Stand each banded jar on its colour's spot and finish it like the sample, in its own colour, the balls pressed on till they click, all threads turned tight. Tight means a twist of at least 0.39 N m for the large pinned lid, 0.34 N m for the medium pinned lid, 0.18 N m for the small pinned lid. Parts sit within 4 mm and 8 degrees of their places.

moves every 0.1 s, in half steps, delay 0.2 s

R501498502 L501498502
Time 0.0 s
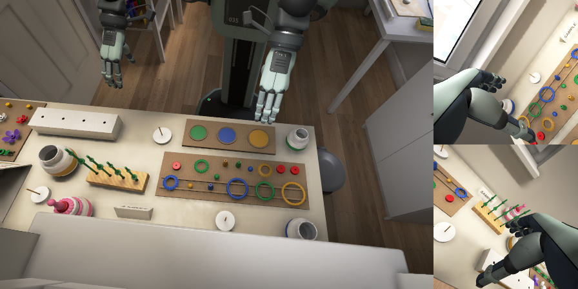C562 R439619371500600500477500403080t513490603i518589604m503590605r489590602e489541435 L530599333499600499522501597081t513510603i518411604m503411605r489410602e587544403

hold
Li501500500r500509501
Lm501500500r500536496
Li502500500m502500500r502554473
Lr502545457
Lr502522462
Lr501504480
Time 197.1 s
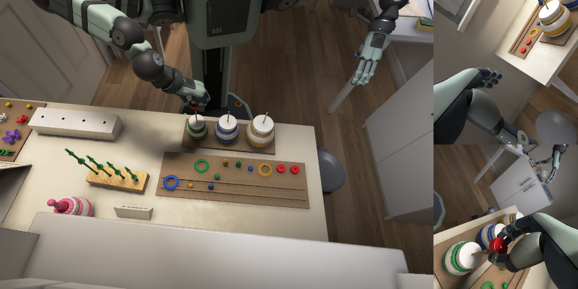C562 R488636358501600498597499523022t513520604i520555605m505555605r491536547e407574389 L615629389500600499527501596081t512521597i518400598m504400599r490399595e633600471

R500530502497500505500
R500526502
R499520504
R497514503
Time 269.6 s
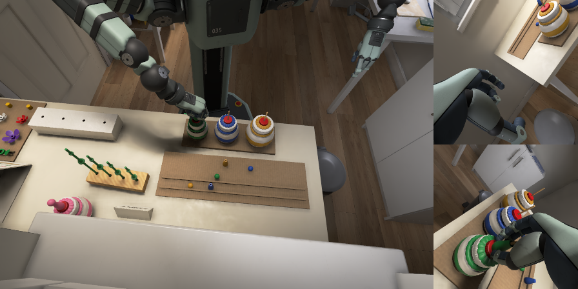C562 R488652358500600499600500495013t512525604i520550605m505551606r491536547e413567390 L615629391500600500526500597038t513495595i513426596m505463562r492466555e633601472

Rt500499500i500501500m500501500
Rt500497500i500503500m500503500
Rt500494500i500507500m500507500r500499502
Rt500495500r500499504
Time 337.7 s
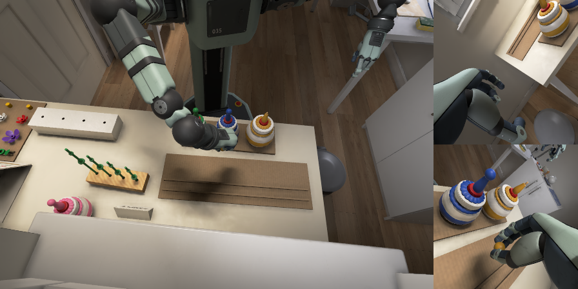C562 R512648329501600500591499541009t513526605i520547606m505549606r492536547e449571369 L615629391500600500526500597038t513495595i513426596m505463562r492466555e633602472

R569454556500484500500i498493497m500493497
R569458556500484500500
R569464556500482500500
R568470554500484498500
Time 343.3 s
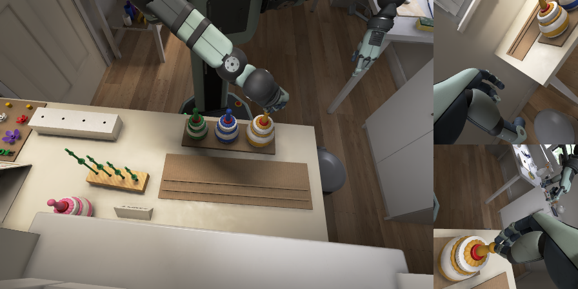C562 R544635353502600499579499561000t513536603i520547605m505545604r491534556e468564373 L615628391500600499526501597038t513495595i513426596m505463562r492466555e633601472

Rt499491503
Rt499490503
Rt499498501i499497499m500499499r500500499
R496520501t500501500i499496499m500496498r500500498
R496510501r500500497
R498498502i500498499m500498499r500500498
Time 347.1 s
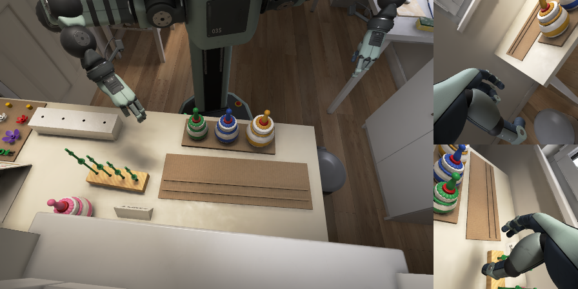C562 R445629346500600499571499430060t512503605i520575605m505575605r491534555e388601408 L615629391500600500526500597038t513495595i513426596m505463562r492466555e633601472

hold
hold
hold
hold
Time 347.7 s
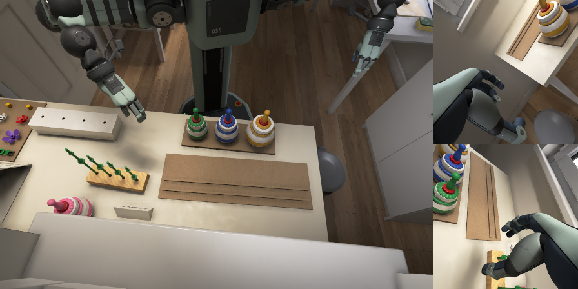C562 R445629346500600499571499430060t512503605i520575605m505575605r491534555e388601407 L615629391500600500526500597038t513495595i513426596m505463562r492466555e633601472

done
